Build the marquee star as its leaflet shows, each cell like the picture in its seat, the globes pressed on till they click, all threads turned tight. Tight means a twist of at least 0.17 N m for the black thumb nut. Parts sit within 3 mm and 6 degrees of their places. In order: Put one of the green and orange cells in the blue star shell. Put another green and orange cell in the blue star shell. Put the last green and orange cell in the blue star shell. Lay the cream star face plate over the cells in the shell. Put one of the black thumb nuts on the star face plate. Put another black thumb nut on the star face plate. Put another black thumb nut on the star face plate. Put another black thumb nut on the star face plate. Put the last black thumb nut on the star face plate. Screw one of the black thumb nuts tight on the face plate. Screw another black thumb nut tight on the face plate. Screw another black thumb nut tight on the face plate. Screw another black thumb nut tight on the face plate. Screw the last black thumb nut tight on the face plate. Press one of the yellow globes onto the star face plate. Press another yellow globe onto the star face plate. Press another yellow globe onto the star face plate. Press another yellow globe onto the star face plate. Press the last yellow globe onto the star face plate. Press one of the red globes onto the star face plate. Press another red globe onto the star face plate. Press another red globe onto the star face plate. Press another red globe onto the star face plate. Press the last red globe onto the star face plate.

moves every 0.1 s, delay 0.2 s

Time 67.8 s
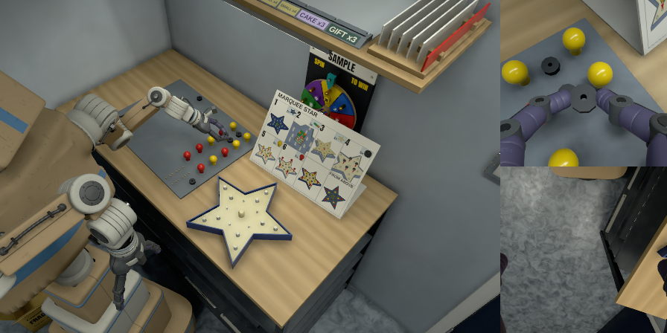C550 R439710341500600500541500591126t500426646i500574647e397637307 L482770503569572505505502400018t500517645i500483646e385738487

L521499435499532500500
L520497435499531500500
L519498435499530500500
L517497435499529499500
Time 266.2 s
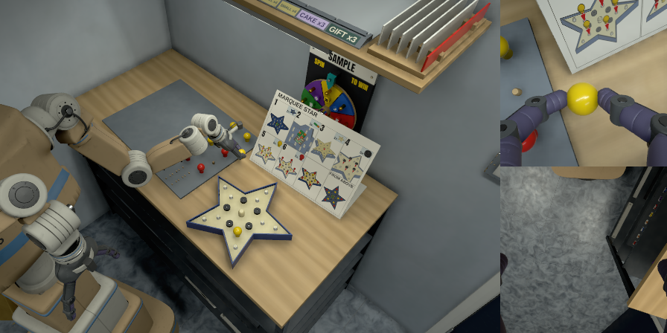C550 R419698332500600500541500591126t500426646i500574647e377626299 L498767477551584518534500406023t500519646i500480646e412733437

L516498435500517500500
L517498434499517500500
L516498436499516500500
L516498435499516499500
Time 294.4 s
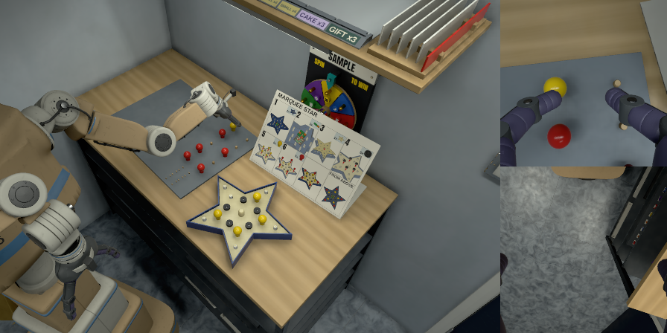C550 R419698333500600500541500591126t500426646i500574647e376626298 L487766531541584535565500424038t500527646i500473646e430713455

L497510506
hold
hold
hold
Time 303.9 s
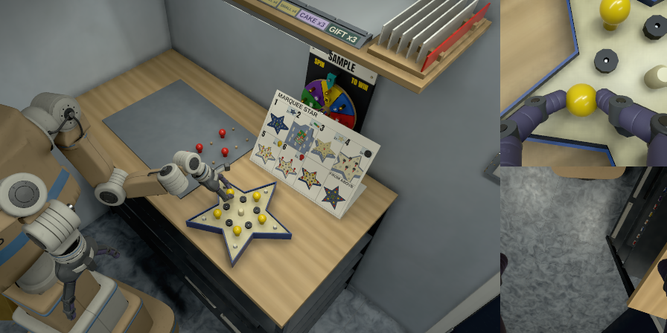C550 R419698333500600500541500591126t500426646i500574647e376626299 L486773446553584513524500403023t500518645i500479646e396739425

hold
hold
L498497500t500503500i500497500
L499491501t500505501
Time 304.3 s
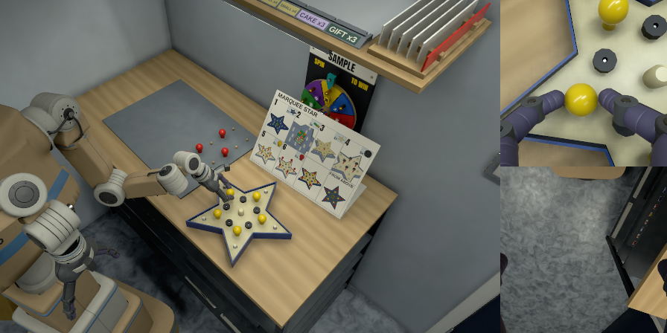C550 R419698333500600500541500591126t500426646i500574647e377626299 L485773446553584513524500403029t500521645i500476646e396739425

L500485503500499500500t500505501
L503481514500498500500e514497535
L505481527500496500500e514495535
L505484543500493500500t500501500
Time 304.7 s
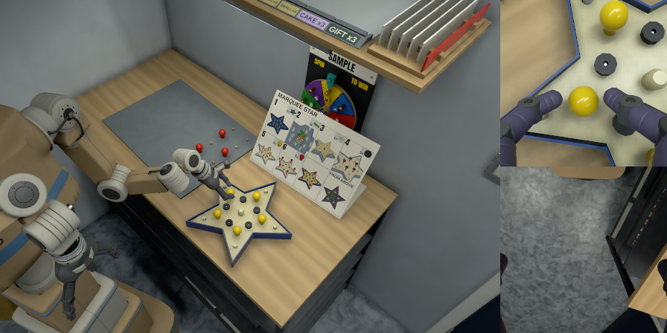C550 R419698332500600500541500591126t500426646i500574647e377626299 L487768449553584514526500403037t500526646i500473646e399738433

L504487553500491500500
L499491558500489500500
L494495559500489500500
L487499560500488500500
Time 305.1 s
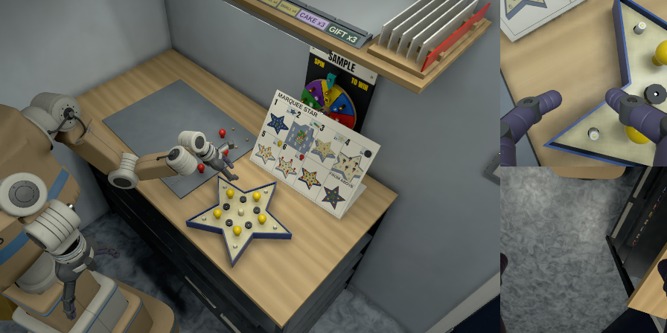C550 R419698333500600500541500591126t500426646i500574647e377626299 L488764471550584520538500407037t500527646i500473646e405736440

L483503557501489500500
L479507550501490500500
L479510540501492500500
L484512527501495500500
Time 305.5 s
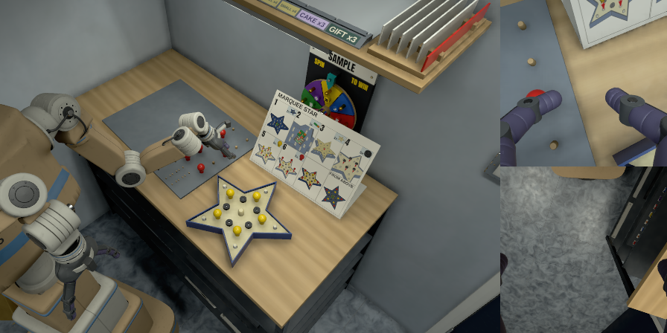C550 R419698333500600500541500591126t500426646i500574647e376626299 L483766492547584526550499413037t500527646i500473646e408735440

L490511515501497500500
L494507505
L497501501
hold
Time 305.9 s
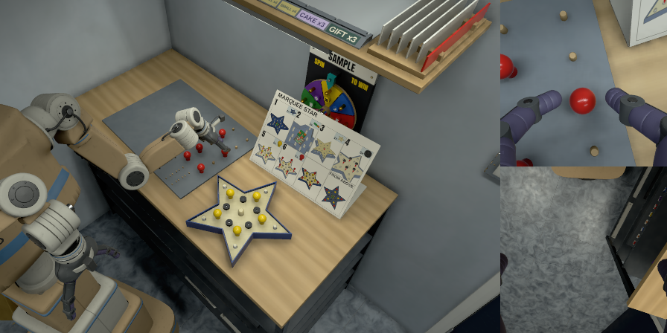C550 R419698332500600500541500591126t500426646i500574647e376626299 L478771500546584529554500416037t500527646i500473646e409734437

hold
L500505499500492499500
L500513499500486499500
L500517498500488500500
L499514499t500496500i500505500
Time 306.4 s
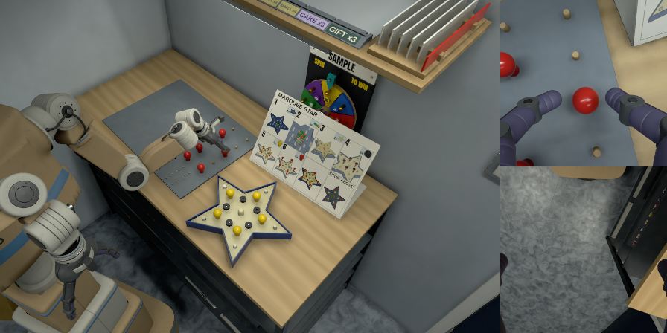C550 R419698333500600500541500591126t500426646i500574647e377626299 L478774500543584533562499422037t500527646i500473646e410734435

L498508500
L498503500t500496500
Lt500496500i500505500
Lt500496500i500505500
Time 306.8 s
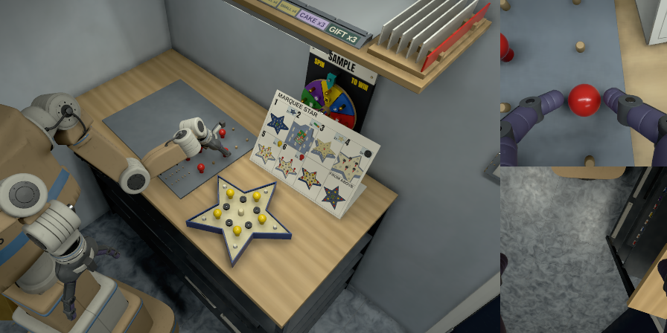C550 R419698333500600500541500591126t500426646i500574647e377626299 L478778500541584535565500424030t500524646i500477646e411733432

Lt500496500i500505500
Lt500499500i500503499
L498497499t500494498i500510496
L498489499500501500500t500489496i500517493
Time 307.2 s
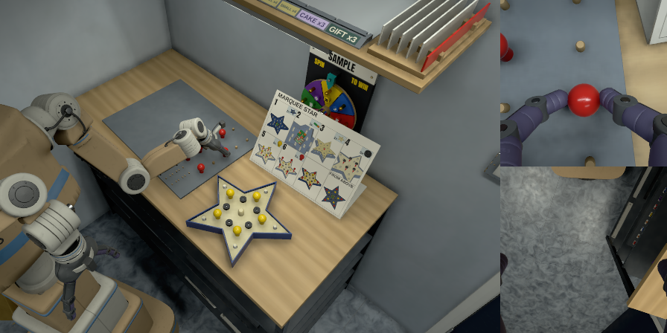C550 R419698333500600500541500591126t500426646i500574647e377626299 L478778500541584535565500424025t500521646i500480647e411733432

L499478497500504500500t500487495i500518493
L500465488500510500500t500487495i500518493
L502457475500517500500
L504459457500525500500
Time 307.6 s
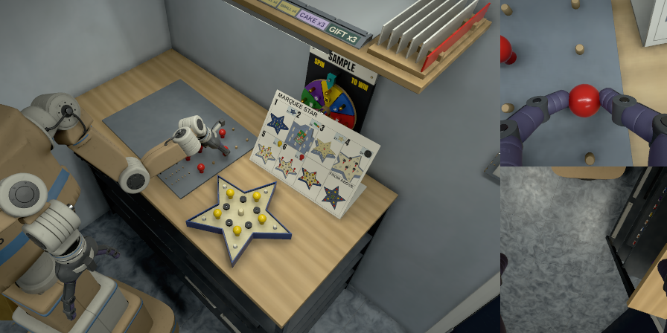C550 R419698333500600500541500591126t500426646i500574647e377626299 L478773499543584534562500422022t500520645i500481646e409734436

L506467444500531500500
L506477436499536500500
L507486433499539500500
L508492430499542500500
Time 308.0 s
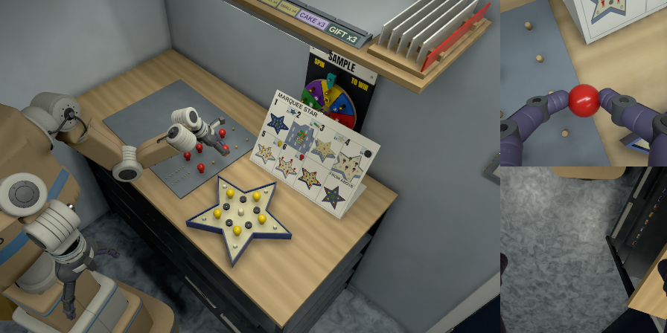C550 R419698333500600500541500591126t500426646i500574647e376626299 L481758478553584514525501403022t500520645i500481646e402736448

L508496431499543500500
L509497432499543500500
L509498433499543500500
L509498433500542500500
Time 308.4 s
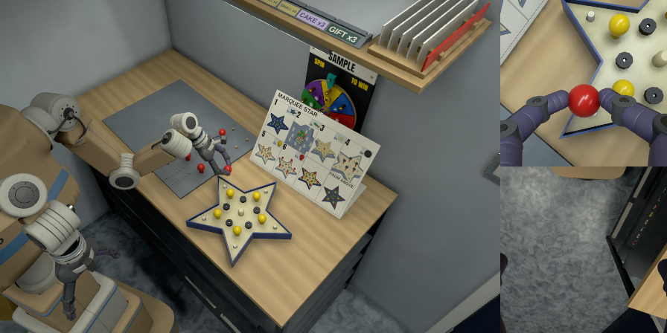C550 R419698332500600500541500591126t500426646i500574647e377626299 L484756452552584486473500404022t500520645i500481646e405736434

L509499431500541500500
L509502431500538500500
L509507433499535500500
L508514440499529499500
